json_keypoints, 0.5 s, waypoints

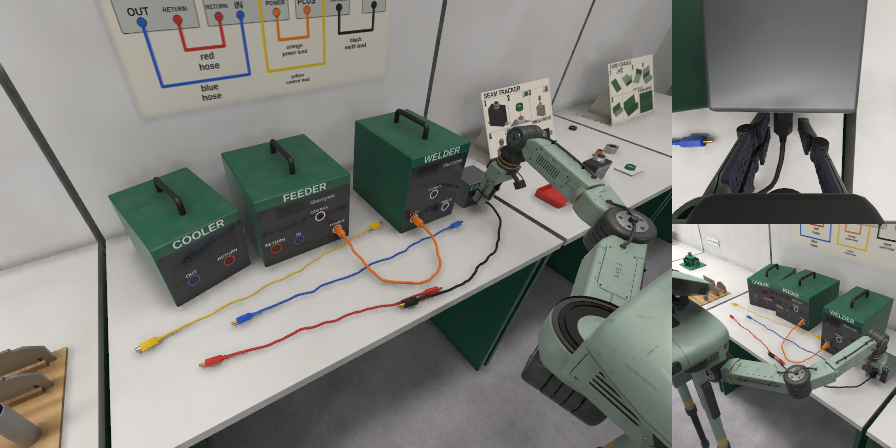R 757 -441 902, 23 0 -97, -3 -100 0, 36. Base. Camera 176 449 1552, 68 -37 -63, -48 -88 0
{"arm": {"points": [729.1, -440.9, 1018.5, 757.8, -413.2, 902.0, 756.1, -469.3, 901.7]}, "base": [0.0, 0.0, 0.000]}

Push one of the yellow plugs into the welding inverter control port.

{"arm": {"points": [717.8, -429.7, 1059.2, 747.2, -402.8, 942.6, 744.1, -458.8, 942.4]}}
